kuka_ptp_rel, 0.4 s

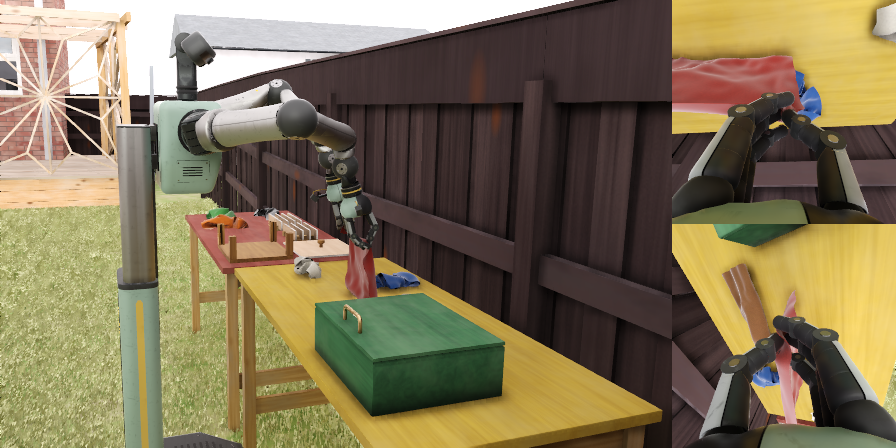R joints 108 62 -116 117 -71 -11 -27, 519 -341 250, 26 -5 -96, -95 18 -27, 0, tips 0 -9 146, 23 -3 145, 0 8 149, -23 -2 146. L joints 114 2 -126 93 -52 8 82, 574 -21 248, 24 -3 -97, 17 99 1, 0, tips 0 6 144, 23 2 145, 0 -9 149, -23 0 145. Torso joints 871. Base. Camera -171 -2020 634, 33 93 -18, 94 -33 1

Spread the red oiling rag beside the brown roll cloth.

R: PTP_REL {A1 -3.29, A2 2.39, A3 -1.34, A4 5.51, A5 2.39, A6 -6.45, A7 2.18}
L: PTP_REL {A1 -2.42, A2 0.43, A3 -0.25, A4 3.49, A5 -0.04, A6 -2.87, A7 1.97}
